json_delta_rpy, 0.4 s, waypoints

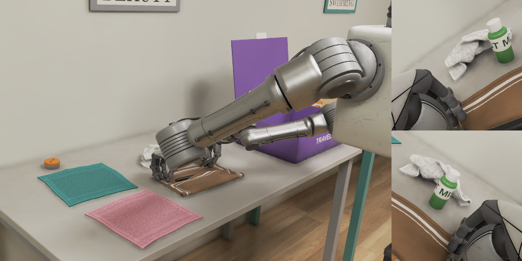R 701 -95 15, 7 8 -99, 100 -1 7, 3, tips 18 44 133, 24 63 134, 6 64 135, -11 62 132. L 708 122 16, 8 -8 -99, -100 1 -8, 8, tips 17 -39 133, 25 -63 135, 6 -64 135, -11 -63 131. Base. Camera -357 1099 667, 66 -69 -31, -71 -71 7

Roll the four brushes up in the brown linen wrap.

{"right": {"position": {"x": -0.9, "y": -0.7, "z": -2.1}, "rotation": {"roll": -0.1, "pitch": -0.1, "yaw": 0.0}, "grip": 0.00, "thumb": {"thumb_x": 2.1, "thumb_y": 21.6, "thumb_z": -9.0}, "index": {"index_x": -1.0, "index_y": -12.0, "index_z": -5.0}, "middle": {"middle_x": 0.0, "middle_y": -7.0, "middle_z": -3.0}, "ring": {"ring_x": 0.0, "ring_y": -2.2, "ring_z": -0.1}}, "left": {"position": {"x": -1.4, "y": 0.1, "z": -3.4}, "rotation": {"roll": -0.2, "pitch": -0.3, "yaw": 0.0}, "grip": 0.00, "thumb": {"thumb_x": 0.2, "thumb_y": -0.4, "thumb_z": 1.2}, "index": {"index_x": 0.1, "index_y": 2.5, "index_z": 0.1}, "middle": {"middle_x": 0.0, "middle_y": 3.5, "middle_z": 0.4}, "ring": {"ring_x": 0.0, "ring_y": 5.0, "ring_z": 0.0}}, "base": {"forward": 0.0, "left": 0.1, "turn_left": 0.0}}
